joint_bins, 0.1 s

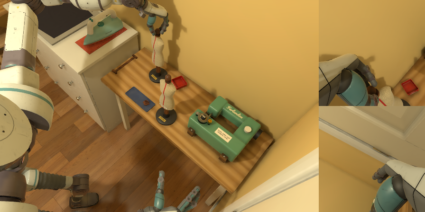R joints 27 17 -9 136 19 -31 95, 641 -81 1023, 50 86 12, 86 -51 1, 119, tips 21 -14 152, 30 130 154, 6 130 155. L joints 44 107 -10 103 -95 61 -141, 636 653 1120, -1 -1 -100, -92 -39 1, 21, tips 22 -37 153, 34 -76 154, 9 -81 154. Torso joints 394. Base. Camera 544 -291 1930, 6 52 -85, 99 -10 0

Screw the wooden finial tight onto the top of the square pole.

128 128 128 128 128 128 128 255 128 128 128 128 128 128 128 128 128 112 136 138 130 121 139 165 68 128 131 128 128 125 128 128 126 128 128 128 128 128
